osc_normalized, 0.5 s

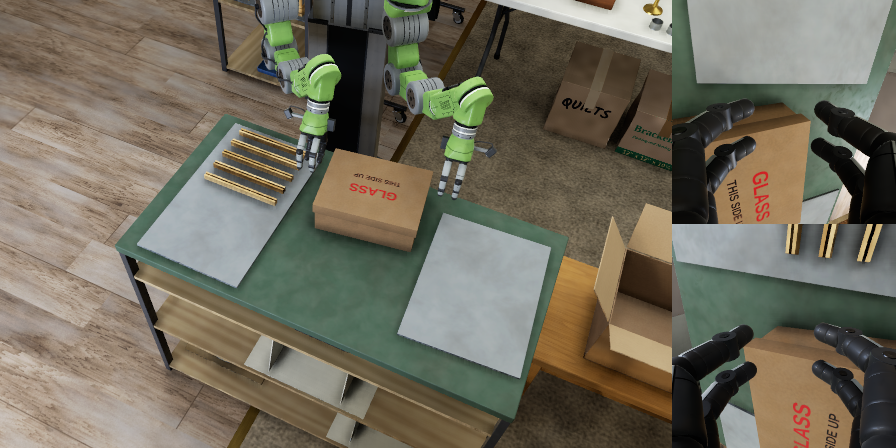R 539 29 169, 41 -3 -91, -91 6 -41, 50, tips 19 -33 146, 18 33 146, -18 33 147, -18 -34 146. L 563 415 202, 41 -3 -91, 91 -6 41, 50, tips 18 33 147, 18 -33 147, -18 -33 146, -18 33 146. Base. Camera 1719 337 1482, -60 -11 -79, -23 97 3

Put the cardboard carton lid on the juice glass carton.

done
